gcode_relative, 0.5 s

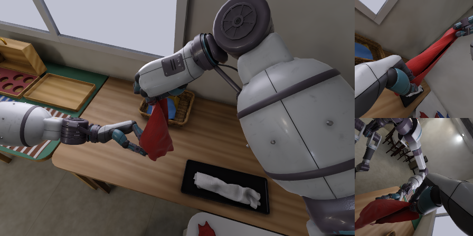R 695 -20 442, 21 38 -90, -72 68 11, 0, tips 19 47 154, 30 62 155, 6 61 155. L 641 -3 215, -21 -96 -19, -98 22 0, 0, tips 21 -51 154, 31 -64 155, 7 -60 154. Base. Camera 447 -191 777, 54 22 -81, 46 -89 7

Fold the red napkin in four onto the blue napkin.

T1 G91 G1 X-0.3 Y-4.9 Z-1.9 A0.4 B1.6 C-6.7 S0.2
T2 G91 G1 X-1.9 Y7.6 Z3.5 A2.8 B-1.1 C0.5 S0.6
